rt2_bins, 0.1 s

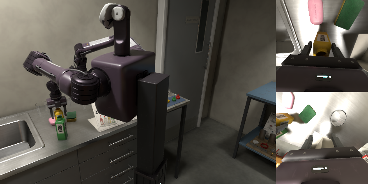R 543 -214 208, 0 0 -100, 20 -98 0, 64. L 551 10 102, 0 0 -100, -51 -86 0, 67. Base. Camera -446 725 751, 46 -80 -39, -86 -51 1

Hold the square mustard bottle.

0 128 128 128 128 128 128 106 128 128 128 128 128 128 99 128 128 128
